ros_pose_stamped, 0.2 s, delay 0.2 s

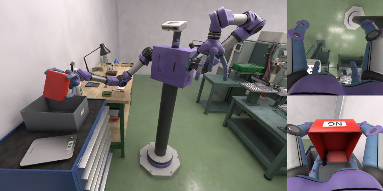R 866 -303 261, 83 55 10, 50 -65 -57, 155, tips 0 -89 179, 84 1 179, 2 85 179, -86 -1 179. L 329 363 386, 0 0 -100, 0 -100 0, 195, tips 0 110 179, 110 0 179, 0 -110 179, -110 0 179. Camera 1136 573 610, -70 -55 -46, -64 77 5
right_pose: {position: {x: 0.8662, y: -0.3028, z: 0.2609}, orientation: {x: -0.671, y: 0.009, z: -0.612, w: 0.418}}
right_gripper: {position: 0.1546}
right_thumb: {thumb_x: 0.0000, thumb_y: -0.0892, thumb_z: 0.1790}
right_index: {index_x: 0.0842, index_y: 0.0014, index_z: 0.1795}
right_middle: {middle_x: 0.0024, middle_y: 0.0850, middle_z: 0.1795}
right_ring: {ring_x: -0.0855, ring_y: -0.0012, ring_z: 0.1794}
left_pose: {position: {x: 0.3288, y: 0.3634, z: 0.3858}, orientation: {x: 1.000, y: 0.000, z: 0.000, w: 0.001}}
left_gripper: {position: 0.1954}
left_thumb: {thumb_x: 0.0000, thumb_y: 0.1098, thumb_z: 0.1788}
left_index: {index_x: 0.1099, index_y: 0.0000, index_z: 0.1788}
left_middle: {middle_x: 0.0000, middle_y: -0.1099, middle_z: 0.1788}
left_ring: {ring_x: -0.1099, ring_y: 0.0000, ring_z: 0.1788}

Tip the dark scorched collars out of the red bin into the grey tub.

right_pose: {position: {x: 0.8586, y: -0.3207, z: 0.2560}, orientation: {x: -0.589, y: 0.104, z: -0.663, w: 0.450}}
right_gripper: {position: 0.1397}
right_thumb: {thumb_x: 0.0020, thumb_y: -0.0733, thumb_z: 0.1800}
right_index: {index_x: 0.0601, index_y: -0.0135, index_z: 0.1784}
right_middle: {middle_x: -0.0121, middle_y: 0.0620, middle_z: 0.1785}
right_ring: {ring_x: -0.0615, ring_y: 0.0136, ring_z: 0.1784}
left_pose: {position: {x: 0.3286, y: 0.3635, z: 0.3858}, orientation: {x: 1.000, y: 0.000, z: 0.000, w: 0.000}}
